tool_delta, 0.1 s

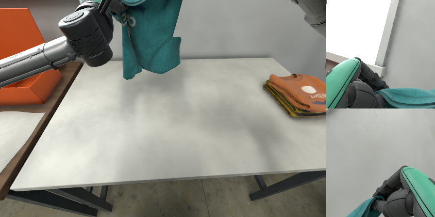R 60 -67 459, 13 37 92, 7 -93 37, 0, tips 16 39 125, 22 53 126, 4 49 126, -13 47 121, -27 49 110. L -112 84 449, 34 32 88, 68 56 -47, 0, tips 16 -36 125, 23 -50 125, 4 -50 126, -13 -47 122, -28 -49 109. Base. Head -4 36. Camera 421, 1 74 67, 100 -1 0

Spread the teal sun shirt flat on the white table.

R509500501497493502500t501525489i498484494m501494497l500500500 L492515507503501490500t502473489i497514494m501508496r500500500l500500500 B500500500
